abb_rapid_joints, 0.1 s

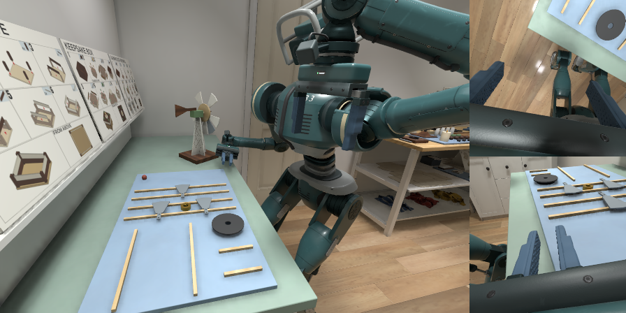R joints -41 15 37 126 110 -83 87, 242 -246 845, 45 87 -21, 89 -41 19, 22. L joints 141 67 -107 115 -58 109 -129, 331 301 1115, 0 -1 -100, 0 -100 1, 110. Torso joints 334. Base. Camera 665 569 1209, -46 -82 -34, -88 48 4
T_ROB_R: MoveAbsJ [-40.7,14.7,37.2,126.2,110.3,-83.1,86.6], vmax, fine, tool0;
T_ROB_R: g_MoveTo 22.4;
T_ROB_L: MoveAbsJ [141.3,67.1,-106.6,115.1,-58.4,109.2,-129.2], vmax, fine, tool0;
T_ROB_L: g_MoveTo 110.0;
Set_torso [334.1];
Set_base [0.0,0.0,0.0];

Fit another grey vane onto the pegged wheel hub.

T_ROB_R: MoveAbsJ [-31.3,20.8,26.7,130.2,98.2,-77.7,102.6], vmax, fine, tool0;
T_ROB_L: MoveAbsJ [141.4,67.1,-106.6,114.9,-58.3,109.3,-129.2], vmax, fine, tool0;
